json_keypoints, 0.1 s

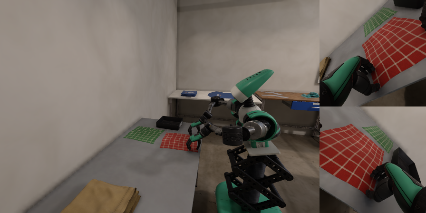R 462 -112 25, 1 0 -100, 100 0 1, 41, tips 15 19 124, 21 75 126, 4 75 125, -13 75 122, -27 77 109. L 458 116 24, 2 0 -100, -100 1 -2, 41, tips 15 -19 124, 21 -75 126, 4 -75 126, -13 -75 122, -28 -77 109. Base. Camera 447 1224 681, 23 -93 -29, -97 -24 -1
{"right": {"points": [461.1, -112.7, 144.6, 431.5, -112.3, 24.3, 492.9, -112.1, 24.9], "thumb": [14.8, 18.7, 124.5], "index": [21.2, 74.9, 125.9], "middle": [4.1, 75.3, 125.4], "ring": [-12.8, 74.6, 121.8], "little": [-27.2, 76.9, 109.3]}, "left": {"points": [455.1, 116.4, 144.3, 427.2, 116.8, 23.7, 488.2, 115.9, 25.0], "thumb": [15.1, -19.1, 124.4], "index": [20.8, -75.2, 126.0], "middle": [4.1, -75.0, 125.6], "ring": [-12.6, -74.7, 121.8], "little": [-27.6, -76.6, 109.5]}, "base": [0.0, 0.0, 0.000]}

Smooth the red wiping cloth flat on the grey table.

{"right": {"points": [463.0, -111.0, 144.2, 434.8, -110.8, 23.5, 497.0, -110.6, 25.0], "thumb": [14.9, 18.1, 124.5], "index": [21.2, 75.2, 125.9], "middle": [4.1, 75.6, 125.4], "ring": [-12.7, 75.9, 121.8], "little": [-27.2, 78.0, 109.2]}, "left": {"points": [457.7, 118.1, 143.9, 430.4, 118.4, 23.1, 492.2, 117.5, 24.9], "thumb": [15.2, -18.4, 124.5], "index": [20.8, -75.6, 125.9], "middle": [4.1, -75.9, 125.5], "ring": [-12.6, -75.4, 121.8], "little": [-27.8, -77.6, 109.4]}, "base": [0.1, 0.1, 0.000]}
